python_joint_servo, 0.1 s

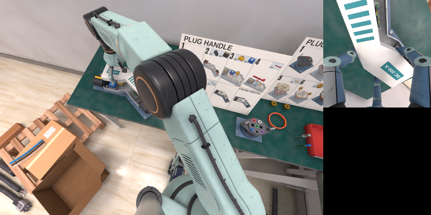R joints -62 51 53 -10 69 -54, 296 589 106, 0 2 -100, -49 87 2, 91, tips 0 -53 147, 52 29 146, -41 24 146. Torso joints 189. Base. Camera 28 235 642, 32 16 -93, 45 -90 0
arm.servo_j([-1.082, 0.897, 0.929, -0.167, 1.210, -0.948])
arm.gripper.move(0.091)
arm.move_thumb(0.000, -0.053, 0.147)
arm.move_index(0.052, 0.029, 0.146)
arm.move_middle(-0.041, 0.024, 0.146)
torso.move(0.189)
base.move(0.000, 0.000, 0.000)

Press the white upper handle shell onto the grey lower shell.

arm.servo_j([-1.101, 0.890, 0.965, -0.171, 1.185, -0.897])
arm.gripper.move(0.076)
arm.move_thumb(0.002, -0.043, 0.146)
arm.move_index(0.017, 0.012, 0.140)
arm.move_middle(-0.018, 0.024, 0.142)
